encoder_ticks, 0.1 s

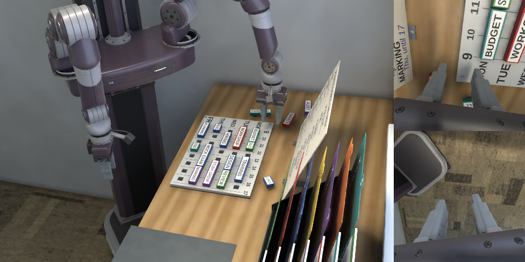R joints 0 52 6 134 0 -12 116, 317 -188 77, 0 0 -100, 90 -43 0, 42. L joints 43 23 69 74 2 14 90, 294 404 48, 0 -1 -100, -72 -70 0, 42. Torso joints 811. Base. Camera 1584 -374 1106, -75 29 -59, 41 91 -8
2047,2639,2121,3570,2043,1909,3367,42,2536,2307,2839,2889,2068,2207,3066,42,811,0,0,2048

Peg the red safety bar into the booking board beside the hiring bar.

2047,2639,2121,3570,2045,1909,3366,42,2608,2361,2795,2835,2044,2251,2989,42,811,0,0,2048
